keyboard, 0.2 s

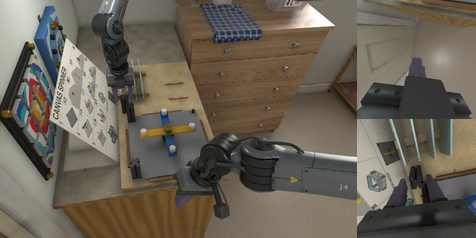R -188 670 712, 0 100 0, 99 0 15, 46. L 28 606 266, -37 93 -7, 91 37 18, 0. Base. Camera 1572, 3 74 67, 100 -4 0

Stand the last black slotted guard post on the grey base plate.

R> f12
